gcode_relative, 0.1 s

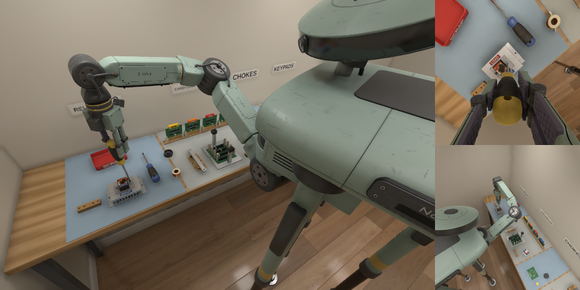R 628 290 211, 1 -1 -100, -86 -51 0, 31. Base. Camera 66 419 637, 53 -56 -64, -71 -70 3

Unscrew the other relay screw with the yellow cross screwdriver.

G91 G1 X0.0 Y0.0 Z0.0 A0.0 B0.0 C0.0 S0.0
